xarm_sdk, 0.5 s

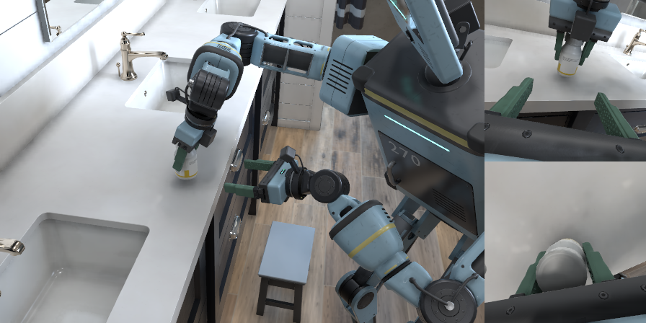R 547 -339 68, 17 -29 -94, -86 -51 0, 50. L 480 -207 72, 48 -85 -19, -87 -49 0, 90. Camera 1014 543 748, -48 -67 -57, -82 57 2
right.set_servo_cartesian([547.4, -338.7, 67.9, -180.0, -19.7, -59.3])
right.set_gripper_position(384)
left.set_servo_cartesian([479.7, -206.6, 71.9, -179.8, -78.8, -60.9])
left.set_gripper_position(696)

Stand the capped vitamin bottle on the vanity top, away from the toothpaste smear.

right.set_servo_cartesian([585.7, -460.0, 75.3, -179.9, -19.8, -68.0])
right.set_gripper_position(308)
left.set_servo_cartesian([479.8, -206.6, 71.6, -179.8, -78.8, -60.8])
